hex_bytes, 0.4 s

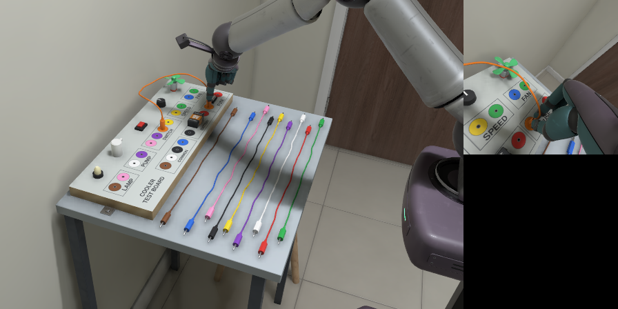R -13 651 1093, -15 99 0, 6 1 100, 0, tips 14 36 125, 17 51 125, 6 45 63, -10 43 56, -22 42 51. Base. Camera 1534, 4 61 79, 100 -7 0

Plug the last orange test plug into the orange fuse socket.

80C80E7DD800800800FFF8027D58037FB83581180080081B8017FD8108087F380B800800800
